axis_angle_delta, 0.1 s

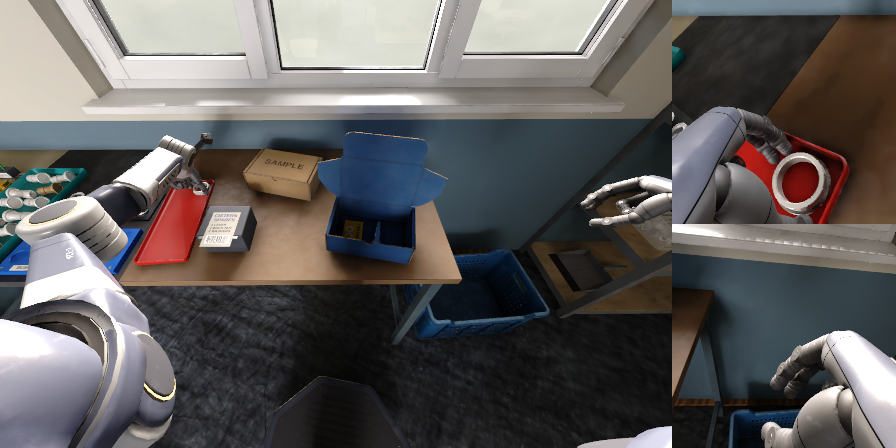R 520 -442 216, 16 48 -86, 98 -18 9, 29, tips 14 25 124, 24 69 126, 6 69 125, -10 40 66, -22 39 59. L 642 582 21, 15 -6 -99, -37 -93 0, 57, tips 14 -11 125, 23 -82 126, 6 -82 125, -10 -40 66, -21 -39 59. Base. Head 10 50. Camera 109 13 574, 63 11 -77, 17 -99 0

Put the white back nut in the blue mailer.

right position: 0.0 0.0 0.0; gripper: 2.9; thumb: 0.0 0.0 0.0; index: 0.0 0.0 0.0; middle: 0.0 0.0 0.0; ring: 0.0 0.0 0.0; little: 0.0 0.0 0.0
left position: 0.0 0.0 -0.1; rotation: -0.18 0.98 0.01 0.6; gripper: 4.8; thumb: 0.1 -0.5 0.0; index: 0.0 0.4 0.0; middle: 0.0 0.5 0.0; ring: 0.0 0.0 0.0; little: 0.0 0.0 0.0
base: 0.0 0.0 0.0
head: -0.1 0.0
